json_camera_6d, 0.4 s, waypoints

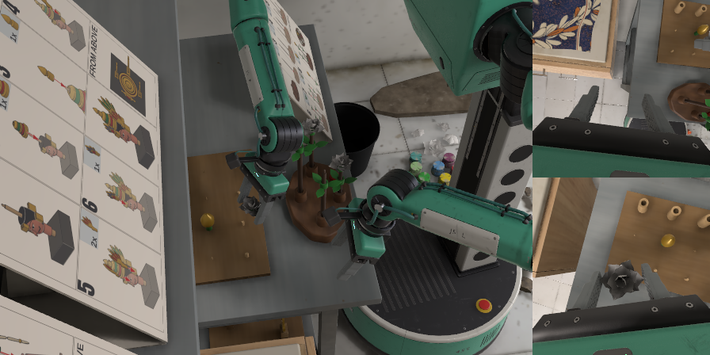R -34 68 1553, -31 74 59, -54 -65 54, 60. L 143 153 1338, -35 59 72, -6 -79 61, 66. Camera 1467, -5 -61 -79
{"right": {"position": [-0.034, 0.068, 1.553], "rotation": [-0.786, 0.155, -0.598, -0.537, -0.651, 0.537], "gripper": 0.060}, "left": {"position": [0.143, 0.153, 1.338], "rotation": [-0.935, -0.167, -0.313, -0.065, -0.787, 0.614], "gripper": 0.066}}

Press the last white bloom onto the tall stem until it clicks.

{"right": {"position": [0.076, -0.018, 1.526], "rotation": [-0.556, 0.347, -0.755, -0.807, -0.443, 0.391], "gripper": 0.050}, "left": {"position": [0.143, 0.153, 1.338], "rotation": [-0.935, -0.167, -0.312, -0.064, -0.786, 0.614], "gripper": 0.066}}
